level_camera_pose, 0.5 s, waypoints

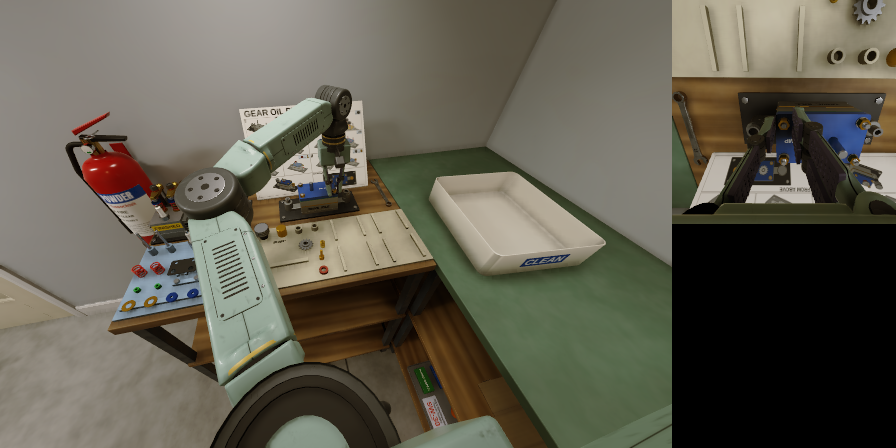R -6 416 590, 0 100 0, -98 0 -22, 21. Camera 511, 0 70 71, 100 0 0
R498604397500600500402500478021

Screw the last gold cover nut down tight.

R498604398500600500472500404021
